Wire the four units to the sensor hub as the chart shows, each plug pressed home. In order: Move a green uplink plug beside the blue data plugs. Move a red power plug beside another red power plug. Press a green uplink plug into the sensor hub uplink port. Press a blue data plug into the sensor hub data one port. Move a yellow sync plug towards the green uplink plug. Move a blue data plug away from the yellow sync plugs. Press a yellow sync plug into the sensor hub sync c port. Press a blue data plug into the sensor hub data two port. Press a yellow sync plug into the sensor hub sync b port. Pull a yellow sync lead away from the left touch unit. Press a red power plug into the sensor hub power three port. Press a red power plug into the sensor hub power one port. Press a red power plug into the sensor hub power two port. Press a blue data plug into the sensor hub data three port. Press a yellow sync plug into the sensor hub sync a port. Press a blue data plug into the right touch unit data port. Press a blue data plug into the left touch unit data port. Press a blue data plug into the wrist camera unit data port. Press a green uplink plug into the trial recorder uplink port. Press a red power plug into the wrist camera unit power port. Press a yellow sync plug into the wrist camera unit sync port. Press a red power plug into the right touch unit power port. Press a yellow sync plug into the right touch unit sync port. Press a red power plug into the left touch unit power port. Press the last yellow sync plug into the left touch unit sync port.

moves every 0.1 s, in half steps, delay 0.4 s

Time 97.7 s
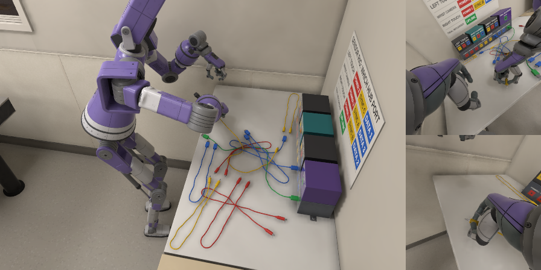C544 R504751552482594528585500553000t518536606i519556607m507544563r490543556e488672458 L505715581499598483409507541014t517474607i517432608m506457574r490460566e442726621

R500524500e494526500
R500518500
R500514500
R503508500
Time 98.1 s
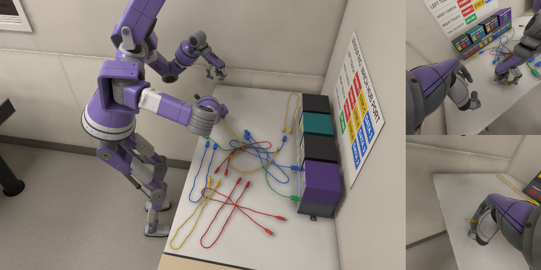C544 R504754552482594528585500553000t518536606i519556607m507544563r490543556e487677457 L505715581499598483409507541014t517474607i517432608m506457574r490460566e442726621

hold
hold
hold
hold
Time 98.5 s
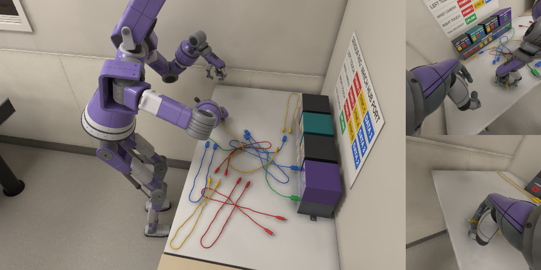C544 R504758552482594528585500553000t518536606i519556607m507544563r490543556e486680458 L505715581499598483409507541014t517474607i517432608m506457574r490460566e442726621

Rt501512494i502488493
Rt500499500i500499500
Ri499501500
Rt500498500i498502500
Ri499502499
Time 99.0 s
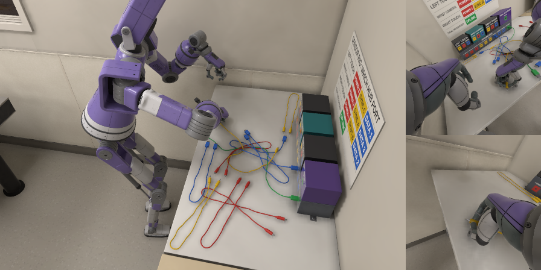C544 R504758552482594528585500553000t518536606i519556607m507544563r490543556e486680458 L505715581499598483409507541014t517474607i517432608m506457574r490460566e442726621

Rt501497500i500502499
Rt500493500i499508499m500499504r500499504
Rt500494500i499507500m500499506r500499505
Rt499498500i499505500r500499505
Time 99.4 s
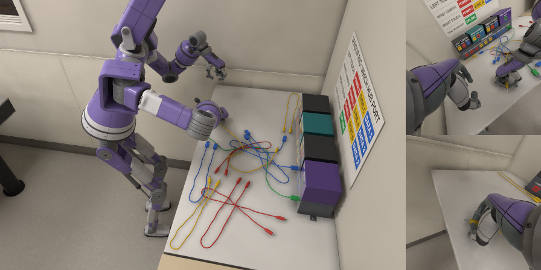C544 R504758552482594528585500553002t518534606i518558608m507544563r490543556e486680458 L505715581499598483409507541014t517474607i517432608m506457574r490460566e442726621

Rm500500506r500499505
Rm500500506r500499505
Rr500499504
R500494500
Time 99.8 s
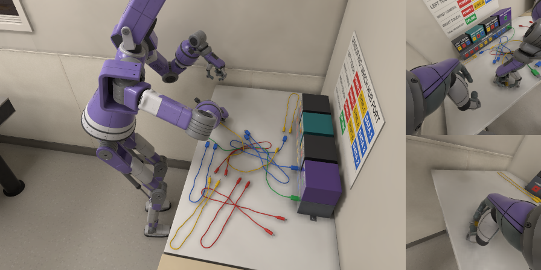C544 R504758552482594528585500553011t518528606i518564607m507543566r490542559e486680458 L505715581499598483409507541014t517474607i517432608m506457574r490460566e442726621

R500486500
R501470496
R507454490
R511446483
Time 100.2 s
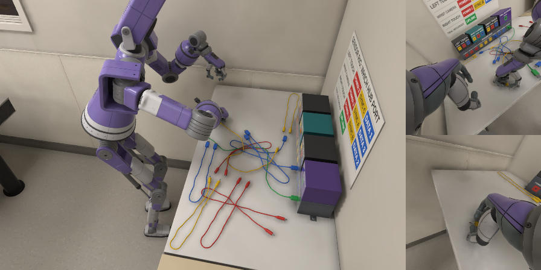C544 R504758552482594528585500553010t517529606i517566607m507543574r490540565e486680458 L505715581499598483409507541014t517474607i517432608m506457574r490460566e442726621

R513448479
R508460483500498500500
R506480492
R501496499
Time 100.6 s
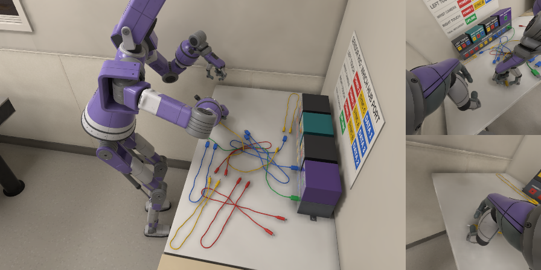C544 R505752551482594528585500553010t517529606i517566607m507543574r490540566e486675456 L505715581499598483409507541014t517474607i517432608m506457574r490460566e442726621

hold
hold
hold
R511482494500512500500t500497500i500502500
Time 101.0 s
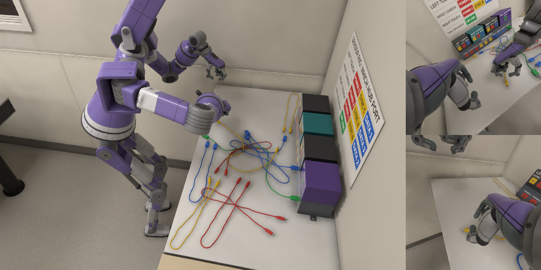C544 R507744548482594528584500554010t517529606i517566607m507543574r490540566e485668453 L505715581499598483409507541014t517474607i517432608m506457574r490460566e442726621

R527464484500524500500
R554460469501536499500
R578470456500544500500e491484486
R595480448500550500500e494488492
R602488446500550500500e499494499
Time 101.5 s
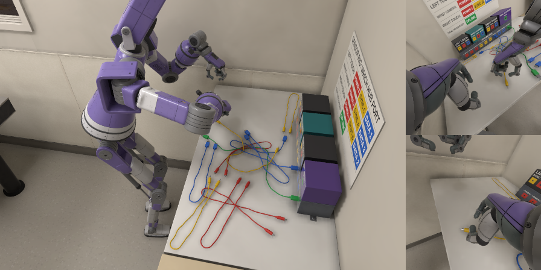C544 R508742547484594529587500549012t517528606i517566607m507543574r490540566e485667451 L505715581499598483409507541014t517474607i517432608m506457574r490460566e442726621

R600498445500548500500e503502503
R600496445499548499500
R600498445499548499500
R600500445500548500500
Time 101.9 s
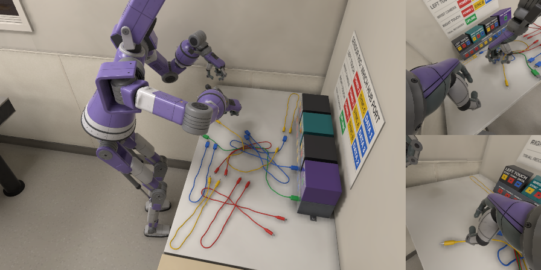C544 R522736539492594532597500524014t517526606i517568607m507543574r490540566e484665449 L505715581499598483409507541014t517474607i517432608m506457574r490460566e442726621

R600502445500546500500
R600504448499546499500
R602510446499550499500
R596518449499550499500
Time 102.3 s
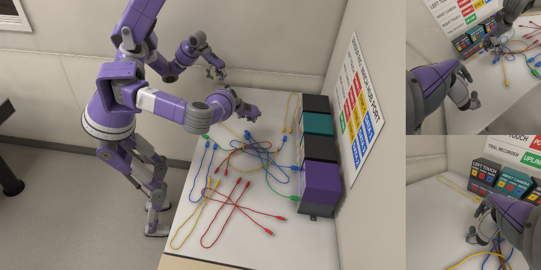C544 R544735528503594533599500489014t517526606i517568607m507543574r490540566e485665451 L505715581499598483409507541014t517474607i517432608m506457574r490460566e442726621

R581528456499544499500
R561538467499536499500
R537540480499526499500
R520534491499516499500
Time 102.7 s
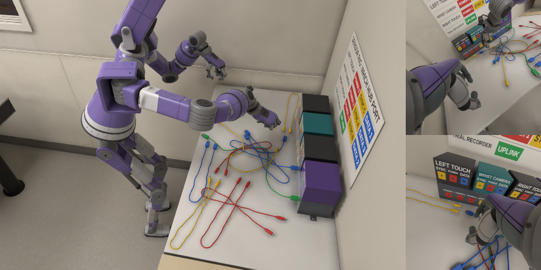C544 R565737516514594530590501457014t517526606i517568607m507543574r490540566e488668458 L505715581499599483409507541014t517474607i517432608m506457574r490460566e442726621

R506522500
R500508500
hold
hold
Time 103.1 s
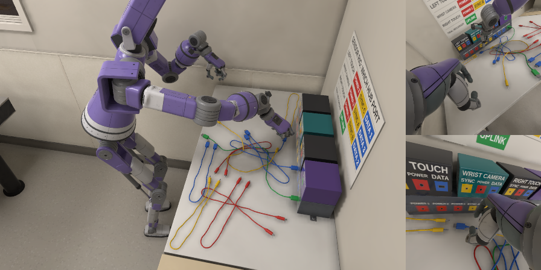C544 R579743508521595525575501434014t517526606i517568607m507543574r490540566e492674470 L505715581499599483409507541014t517474607i517432608m506457574r490460566e442726621

R504506507
R511514514
R516524521
R518530521
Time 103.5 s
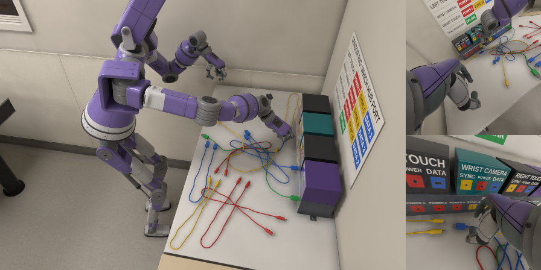C544 R580746508522595524574500432014t517526606i517568607m507543574r490540566e492676472 L505715581499598483409507541014t517474607i517432608m506457574r490460566e442726621

R516538518
R511538514
R508536508
R504528504
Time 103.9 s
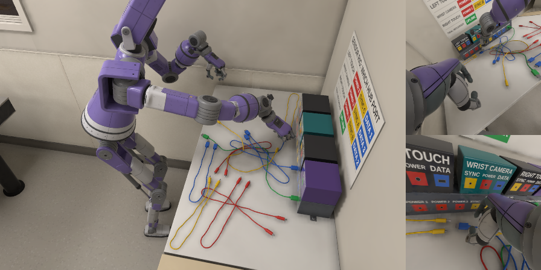C544 R582749511522595524574500432014t517526606i517568607m507543574r490540566e493679479 L505715581499598483409507541014t517474607i517432608m506457574r490460566e442726621

R501518501
R500510500
hold
hold
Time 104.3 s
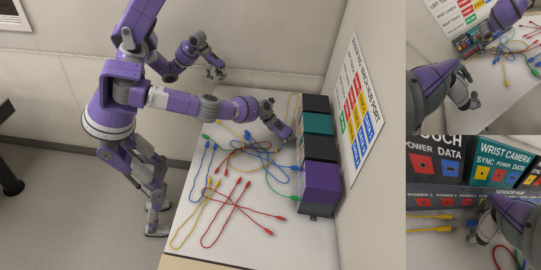C544 R584757513522595524574500432014t517526606i517568607m507543574r490540566e492685487 L505715581499598483409507541014t517474607i517432608m506457574r490460566e442726621

hold
R501502499500502500500t500505500i500495500
R503502497
hold
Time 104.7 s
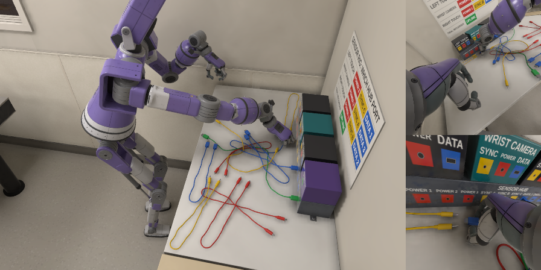C544 R584759514522595524574500432014t517526606i517568607m507543574r490540566e492685488 L505715581499598483409507541014t517474607i517432608m506457574r490460566e442726621

Ri501495500
hold
R500500500t500499500i500500501
R492498503t500506497i501493496m500500499r500500499
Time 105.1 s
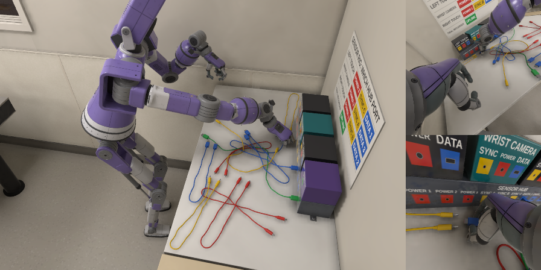C544 R585759513522595524573500432009t518530606i518564608m507543574r490540566e492686488 L505715581499598483409507541014t517474607i517432608m506457574r490460566e442726621

R480490506t502516492i503485491m500500497r500500497
R463474509t503522488i505480486
R449452514500496500500t501517491i503484489m500500497r500500497
R448426524500488500500t500515493i502485492m500500497r500500497e501436434
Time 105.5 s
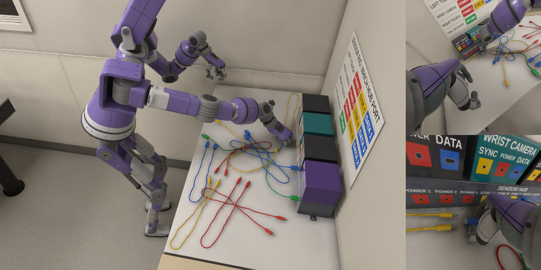C544 R584759513522595524573500432007t518530606i518562608m507543574r490540566e492686488 L505715581499598483409507541014t517474607i517432608m506457574r490460566e442726621

R453406538500480500500t500516491i503484491m500500497
R453414567500470500500t501518490i504482490m500500497r500500497
R451442592500460503500t501520488i504479487m500500497r500501497
R448468609500456503500t502522486i504477484m500500497
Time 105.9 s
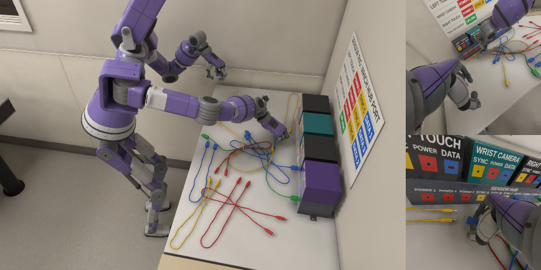C544 R575750516522594524575499434004t519532606i518560607m507543570r490540562e493677475 L505715581499598483409507541014t517474607i517432608m506457574r490460566e442726621

R449484613501454501500t502521487i505479485m500500497r500501497
R448498615500454500500t501517490i503483488m500500497
R452506613500454500500t500512493i502486492m500500497r500501497
R465526609500454500500t499510494i502489493m500501498
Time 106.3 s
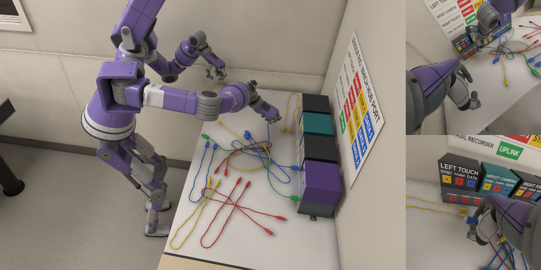C544 R565736534515595529590499455004t519533607i519560608m507544566r490541558e493668472 L505715581499598483409507541014t517474607i517432608m506457574r490460566e442726621

R485544592501458501500t500511494i503488493r500501499
R506558559501468501500t500514492i503486491r500501500
R521560530500480500500t501516491i504484490m500501500
R525546506500490500500t501518489i502482487
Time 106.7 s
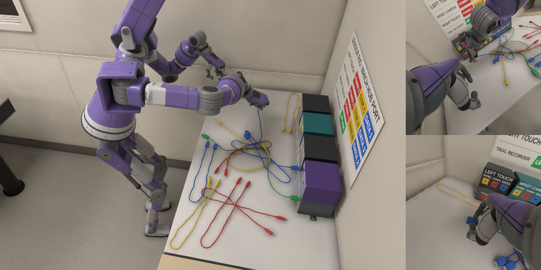C544 R555738557505595532599499487004t519532607i518560608m507544563r490542555e495669481 L505715581499598483409507541014t517474607i517432608m506457574r490460566e442726621

R518528499501496499500t502520488i504480486
R510514496t502523486i505478484
Rt501519488i504481487
Rt500515492i503485491m500501499r500501499
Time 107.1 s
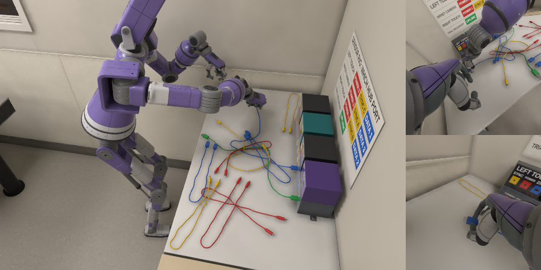C544 R557749566498595532600500504005t518533606i518560608m507545562r490543555e494676490 L506715581499599483409507541014t517474607i517432608m506457574r490460566e442726621

Rt500510494i502489493
Rm500500499
R501504499m500499500r500500501
R501510499
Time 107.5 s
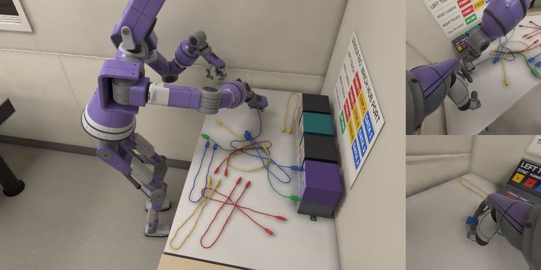C544 R558751565499595533600499505005t518533606i519560608m507545562r490543555e494678491 L505715581499598483409507541014t517474607i517432608m506457574r490460566e442726621

R500518500
R499524501
R499526501
R500522500
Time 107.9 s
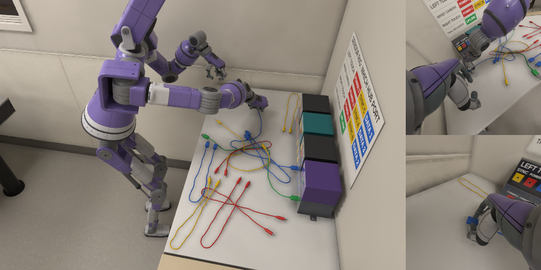C544 R559752565499595533600499504005t518533606i518560608m507545562r490544555e494678491 L505715581499598483409507541014t517474607i517432608m506457574r490460566e442726621

R501518499
R501512499
R500506500
R500502500
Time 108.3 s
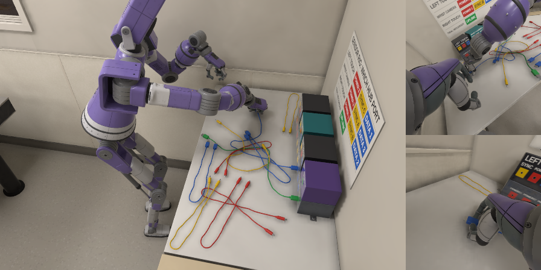C544 R558756566499595533600499504005t518533606i518560608m507545562r490544555e493681492 L505715581499598483409507541014t517474607i517432608m506457574r490460566e442726621

hold
hold
hold
Rt500505498i501493497
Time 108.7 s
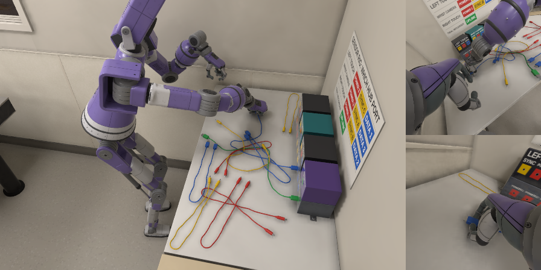C544 R559758565499595533600499504005t518533606i518560608m507545562r490544555e493683493 L505715581499598483409507541014t517474607i517432608m506457574r490460566e442726621

Rt500501500i500499500
Rt500499500i500501500
Rt500498500i500502500
Rt500497499i500502499
Rt500497500i500503500
Rt499495500i499506500m500499504r500498503
Rt499497500i499505500m500498507r500497506
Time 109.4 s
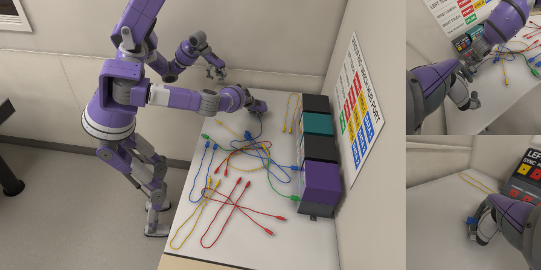C544 R559758565499595533600499504006t518532607i518562609m507545562r490544555e493683493 L505715581499598483409507541014t517474607i517432608m506457574r490460566e442726621

Rm500499509r500498507
Rm500499507r500498506
Rm500500505r500499505
Rm500500503
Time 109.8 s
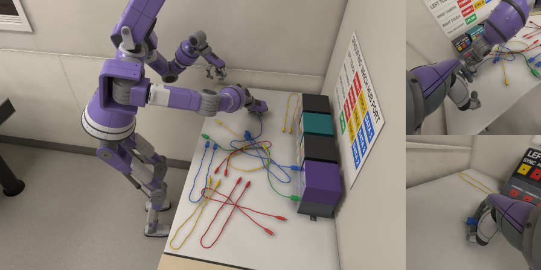C544 R559758565499595533600499504013t518527606i517566608m507544564r490543557e493683493 L505715581499598483409507541014t517474607i517432608m506457574r490460566e442726621

R500496500
R500488500m499500501r500500501
R500472494
R500454489m500500501
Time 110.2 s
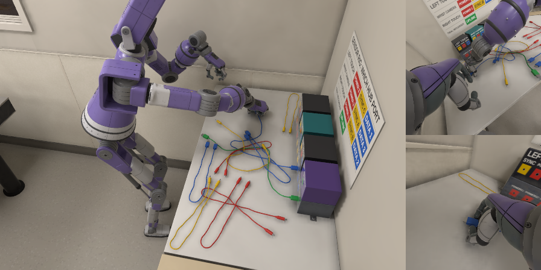C544 R559758565499595533600499504014t517526606i517568608m507543572r490540564e493683493 L505715581499598483409507541014t517474607i517432608m506457574r490460566e442726621

R501446482
R500446477
R500458477500500503500
R501478487
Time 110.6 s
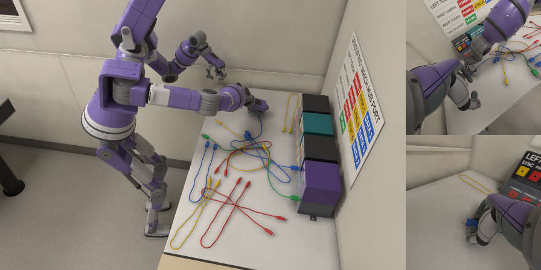C544 R558755565499595533600499504014t517526606i517568608m506543574r490540566e493681492 L505715581499598483409507541014t517474607i517432608m506457574r490460566e442726621

R500494497
hold
R500500500
hold
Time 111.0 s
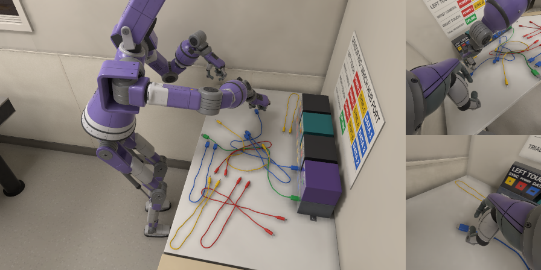C544 R559744560499594533600500504014t517526606i517568608m507543574r490540566e494673485 L505715581499598483409507541014t517474607i517432608m506457574r490460566e442726621

hold
R501502499
hold
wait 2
R500486500
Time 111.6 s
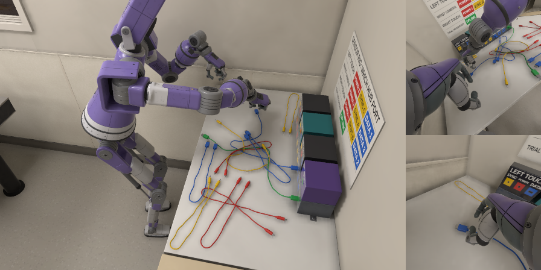C544 R559744560498594533600500504014t517526606i517568608m507543574r490540566e494673485 L505715581499598483409507541014t517474607i517432608m506457574r490460566e442726621

R501472501e503476497
R501458501
R499456501
R500468500
hold
